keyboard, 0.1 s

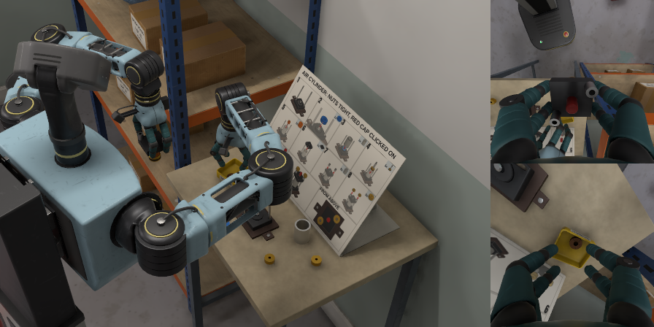R -21 1169 1230, 2 100 8, -96 0 28, 39, tips 19 -28 131, 19 27 131, -19 27 131, -19 -27 131. L -221 1060 1177, 0 100 -1, -50 0 87, 52, tips 19 33 131, 19 -35 131, -19 -35 131, -19 34 131. Base. Camera 1255, 0 69 72, 100 -1 0

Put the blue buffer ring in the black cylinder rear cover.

R> a5 f2 s15 q10 x1 L> x15
